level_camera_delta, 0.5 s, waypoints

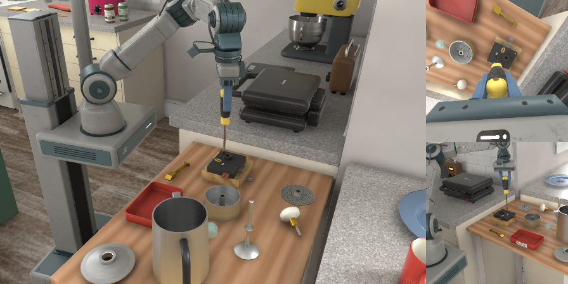R 47 406 932, 3 100 1, -8 0 100, 31. Base. Camera 1493, 1 49 87, 100 -3 0

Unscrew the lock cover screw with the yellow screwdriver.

R499518500499534501491 B500500500
